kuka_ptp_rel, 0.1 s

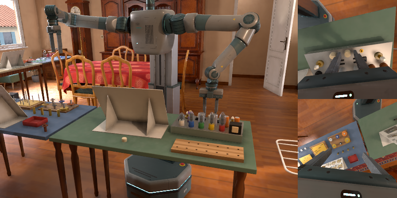R joints 108 71 -96 108 -81 98 -128, 519 -460 1237, 0 0 -100, 26 97 0, 128. L joints 62 96 -122 125 48 -43 60, 210 530 865, 0 0 -100, -22 97 0, 52. Torso joints 880. Base. Camera 1522 1029 1394, -78 -56 -29, -58 81 -2

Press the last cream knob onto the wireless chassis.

L: PTP_REL {A1 0.37, A2 1.31, A3 2.03, A4 1.06, A5 2.49, A6 -1.79, A7 -2.71}
